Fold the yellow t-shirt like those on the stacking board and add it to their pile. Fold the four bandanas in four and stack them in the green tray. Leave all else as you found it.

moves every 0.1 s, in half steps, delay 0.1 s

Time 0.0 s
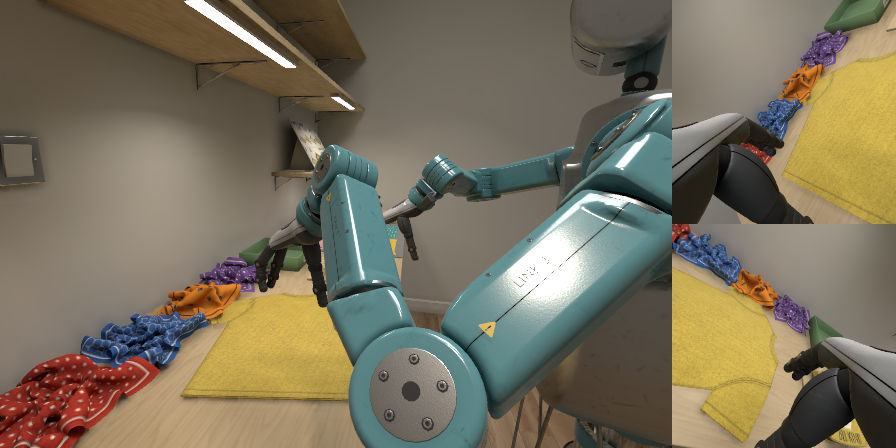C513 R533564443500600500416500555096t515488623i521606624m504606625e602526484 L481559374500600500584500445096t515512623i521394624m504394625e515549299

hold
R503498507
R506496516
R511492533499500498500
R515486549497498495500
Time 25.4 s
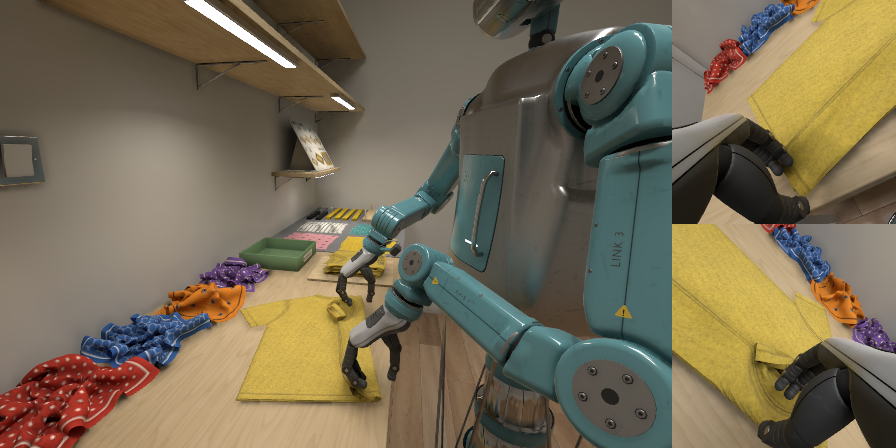C513 R515601452517599500401517502037t515521624i521573625m504573625e576537509 L518602376517599500599483499037t515479624i521427625m504427625e565554309

R504514501 L504512499
hold
R500500500
R500500500
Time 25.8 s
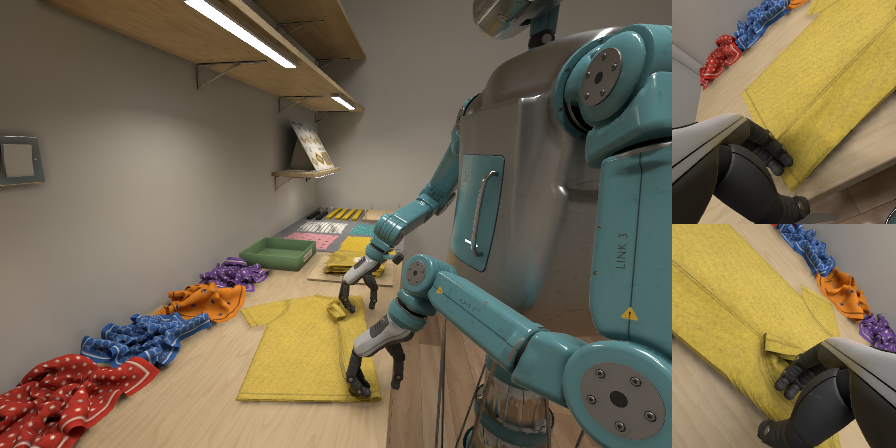C513 R516605452517599500402517502037t515521624i521573625m504573625e578538508 L519605376517599500599483499037t515479624i521427625m504427625e567554309

L500500500
R496500499 L498500500
R492500500 L494502501
R484502500 L485502501
R473502502 L479502501
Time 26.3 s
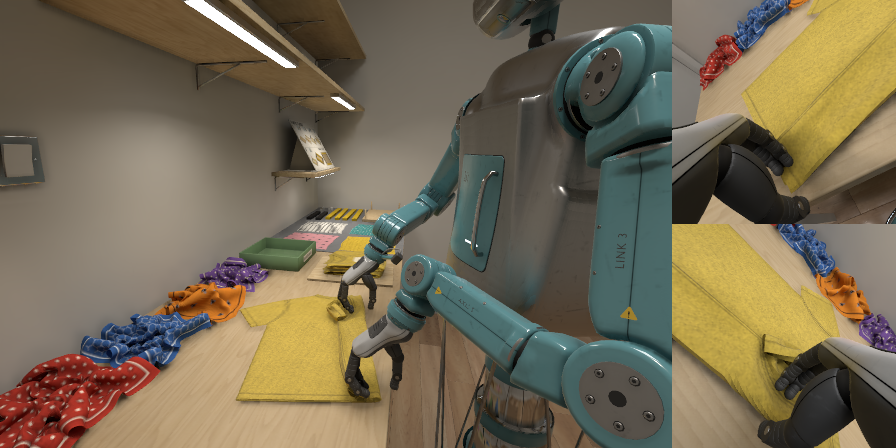C513 R515605452517598500402517502037t515521624i521573625m504573625e577538508 L519605376517599500599483499037t515479624i521427625m504427625e566554309

R465502502 L475502502
R457502500 L473502502
R454502501 L473502502502502500500
R452500501 L473502500
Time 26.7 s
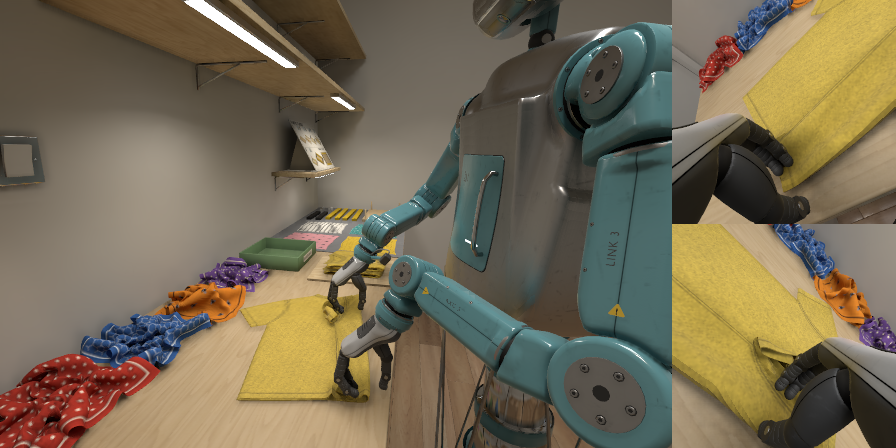C513 R508606452517598500402517502037t515521624i521573625m504573625e573540506 L513605376517599500599483499037t515479624i521427625m504427625e564554310

R452500501 L476502498e479494501
R452500501 L475500500
R452500501 L477500501
R452500501 L477500501m500499500
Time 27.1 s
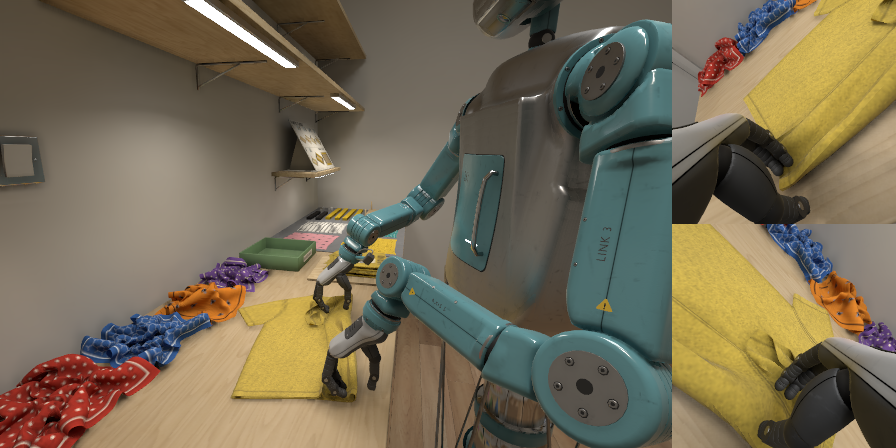C513 R499606452517598500402517502037t515521624i521573625m504573625e567541502 L509606376517599500599483498037t515479624i521427625m504427625e560554311

R452500501 L476500498
R453500499 L475500500
R452500501502500500500 L473502500
R452500501e463496483 L471500501
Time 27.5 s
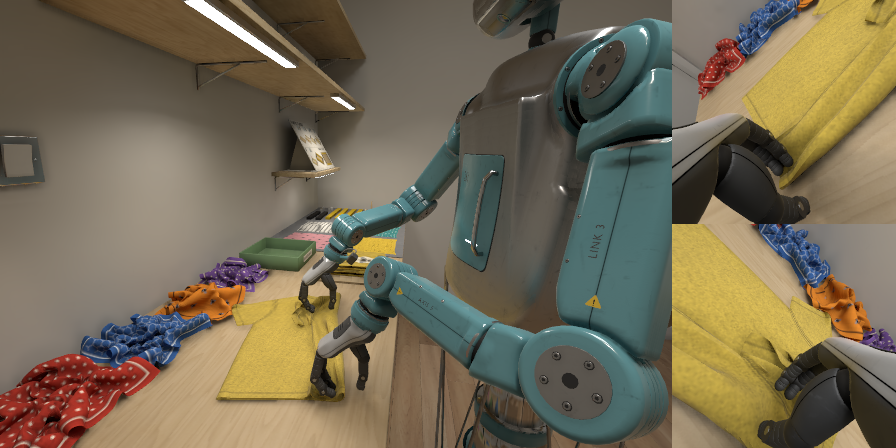C513 R488606452517598500402517502037t515521624i521573625m504573625e561541499 L503606376517599500599483498037t515479624i521427625m504427625e557553312

R452498501 L467498500
R453494499 L463494501m500499501
R457488500 L460488503
R459480500 L460480503m500500501
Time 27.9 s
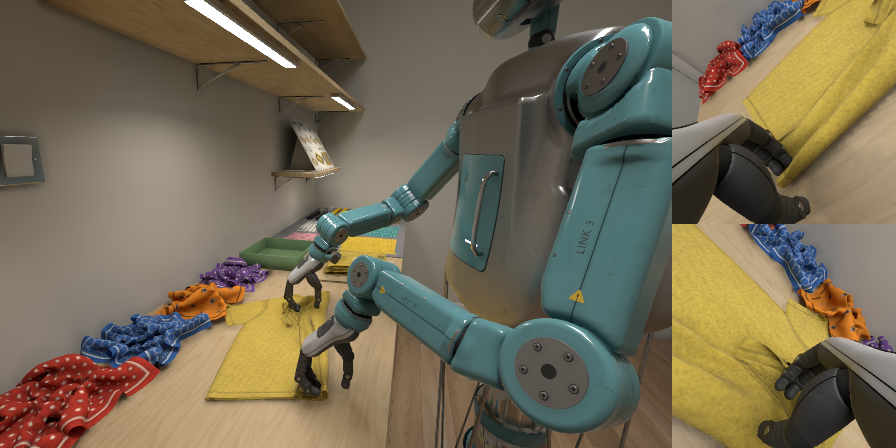C513 R478605452517598500402517502037t515521624i521573625m504573625e553541495 L496605376517599500599483498037t515479624i521427625m504426625e553553314

R463474501 L460474503m500501500
R465472500 L462472503
R471474501 L466474504
R475476500 L469476503
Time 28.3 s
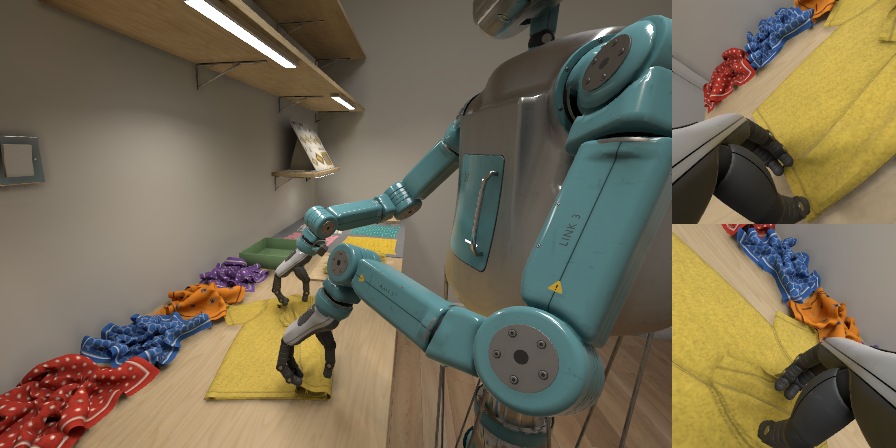C513 R470600453517598500402517502037t515521624i521573625m504573625e547539492 L488600377517599500599483498037t515479624i521427625m504427626e547551316

R484482500 L475482502
R488488499 L483488502
R492492500 L490492500
hold
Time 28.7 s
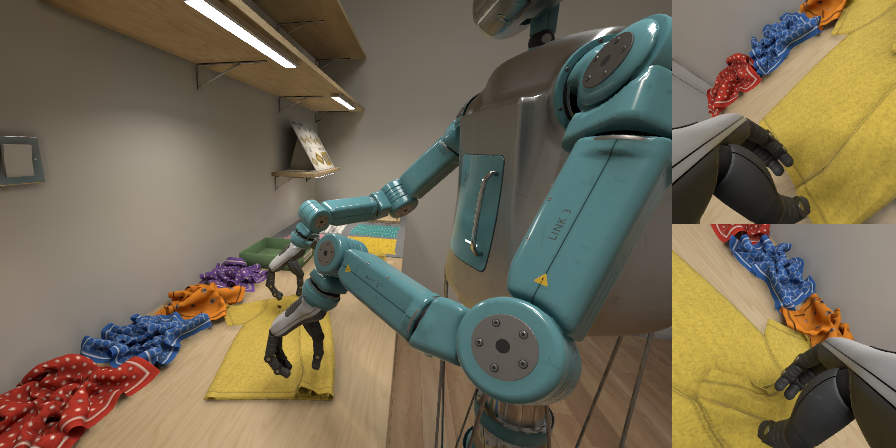C513 R467597453517598500402517502037t515521624i521573625m504573625e544537491 L484597378517599500598483498037t515479624i521427625m504427626e544550318

hold
hold
R494502499499500506500 L501502502499500504500
R486504497499500512500 L501504504500500510500
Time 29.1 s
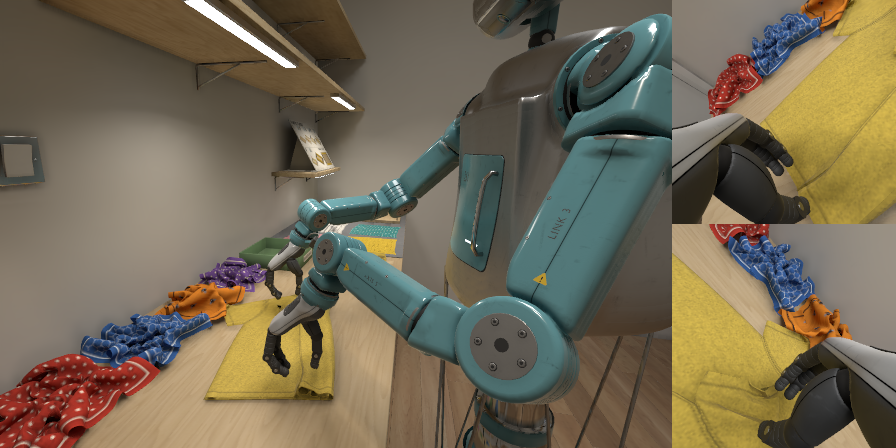C513 R466596453517599500401517502037t515521624i521573625m504573625e544537491 L483596377517599500599483498037t515479624i521427625m504427626e543549318

R478510497499500520500 L501510504499500520500
R476518496500500527500 L501518504500498527500e525508490
R486530497499500520500 L503528505499500520500
R496538499 L501534502500500510500
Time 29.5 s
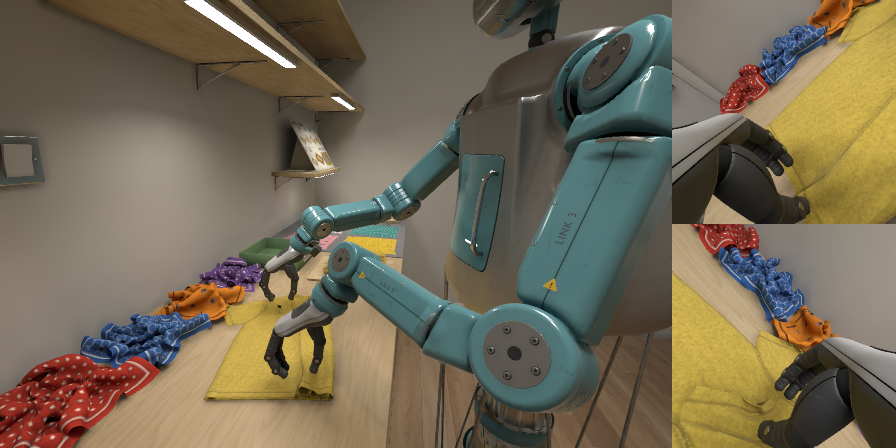C513 R462599452502600500400502502037t515521624i521573625m504573625e546539490 L483599378503600500600497499037t515479624i521427625m504427626e547551317

R500536500 L500532500
R500526500 L498522500
hold
R500504500 L500504500
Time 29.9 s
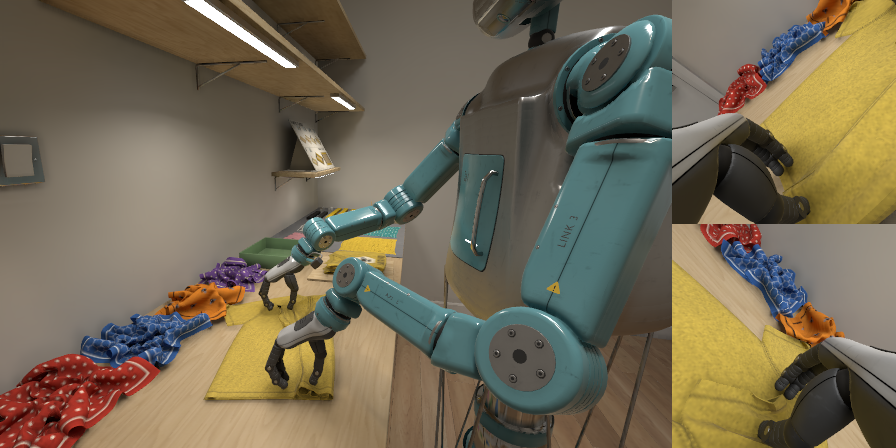C513 R461605452500600499400500502037t515521624i521573625m504573625e547541488 L482604378500600500600500499037t515479624i521427625m504427626e549552317

hold
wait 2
R498502500t500501500 L499502498t501499500i500501500m500501499
R496504501t501507499i500496499m500498499 L497506495t501493499i500504499m500503499
Rt500502500i500498500m500498500 L497506495t500498500i500502500m500503500
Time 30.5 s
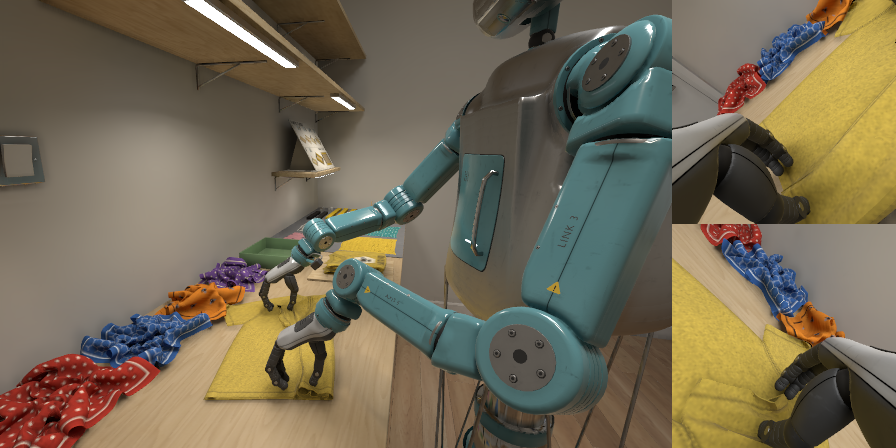C513 R461606452500600499400500502037t515521624i521573625m504573625e547541488 L482605378500600500600500499037t515479624i521427625m504427626e549552318

R498500500t500504500i500496500m500495500 Lt500496500i500505500m500505500
Ri500497501
Rt500500501i500499500m500499500 Lt500493499i500504499m500502499
Rt501511498i500493499m500497499 Lt501483495i500510497m500505498
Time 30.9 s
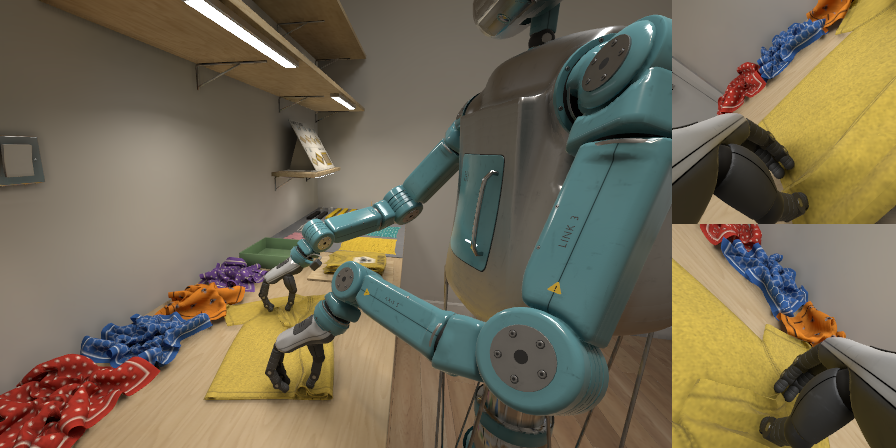C513 R461606452500600499400500502029t515525624i521569625m504569625e547541487 L482606378500600500600500499028t515474624i521432625m504432625e549552317

Rt502523493i499486496m500492498 Lt500498500i500503500m500503500
Rt503530489i499481494m500489497 Lt500499500i500501500m500501500
Ri499485495m500490497 Lt501494499i500504500m500503500
Rt501511496i500491497 Lt500504501i500498501m500499501
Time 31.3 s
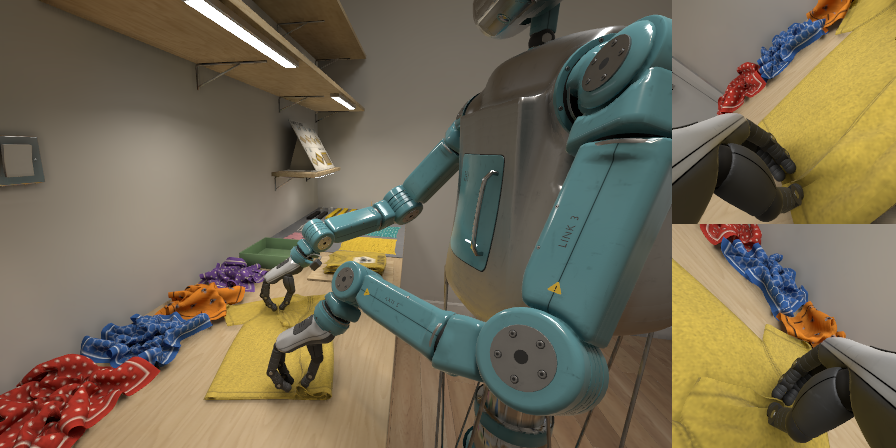C513 R461606452500600499400500502002t517543620i520557623m504562623e547541487 L482606378500600500600500499016t515467623i521437624m504435624e549552317

Rt501506498i500493498m500498500 Lt500495499i500504500m500502500
Rt500502500i500495499m500500501 Lt499507502i500497501m500500501
Rt500504499i500493498m500499501 Lt499502501i500501500m500502500
Rt502514494i499486495m500495499 Lt499500502i500503501m500504501
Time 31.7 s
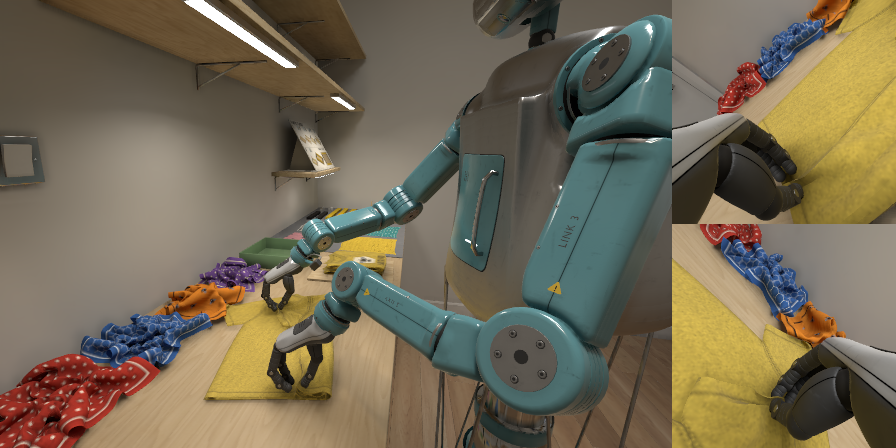C513 R461606452500600499400500502000t516544620i521558623m504558623e547541487 L482606378500600500600500499012t516465623i521439625m504437625e549552317

Rt502517492i499484494m500494498 Li500503500m500505500
Rt502517492m500494498 Lt500496500i500504500m500505500
Rt502518492i500483493 Lt500494500i500505500m500506500
Rm500495498 Lt500494500m500505500
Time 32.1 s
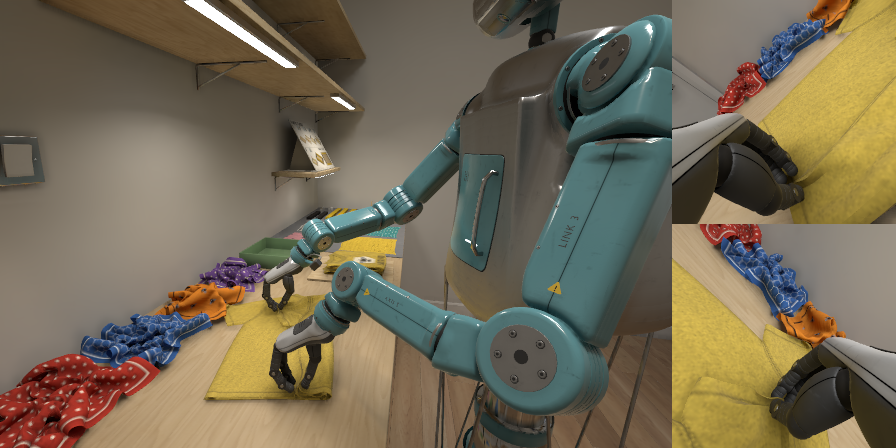C513 R461606452500600499400500502000t516544620i520558624m504555623e547541487 L482606378500600500600500499009t515465625i521441625m504441625e549552317

Rt503519491i500482493m501494498 Li500505500m500505500
Lt500495500i500506500m500506500
Rt502519491 Lt500493500i500506500
Rm500493497 Li500507498m500506499
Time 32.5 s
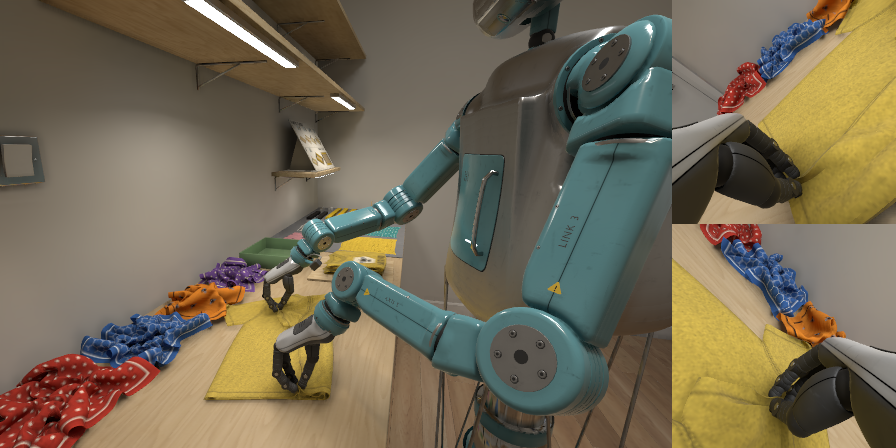C513 R461606452500600499400500502000t517545621i524556624m505554623e547541487 L482606378500600500600500499000t515461625i521446626m504447626e549552317

Rt502520490i496483492 Lt500494499i500504499m500502499
Lt501482494i498513495m501508497
Rt502520490 Lt503471488i497520491m501511494
Lt504462482i496525487m501514492
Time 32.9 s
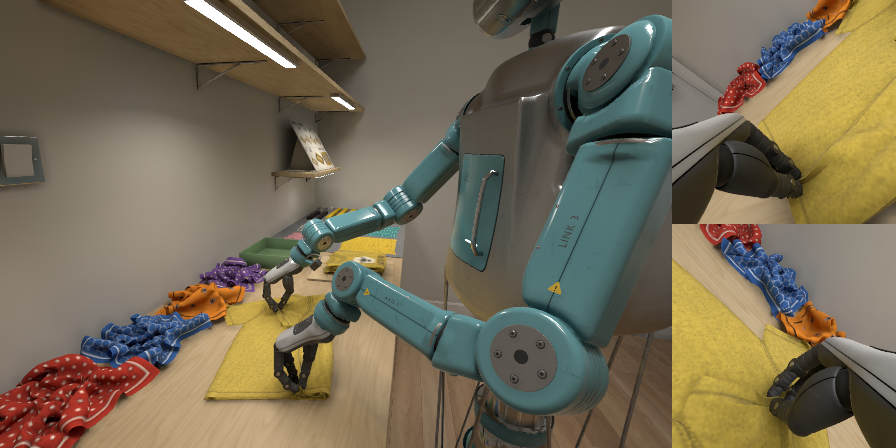C513 R461606452500600499400500502000t516546621i525555624m504554624e547541487 L482606378500600500600500499000t515460626i522448626m504449626e549552317

hold
hold
Rm500493497 Lt505465483i496524488m501513493
hold
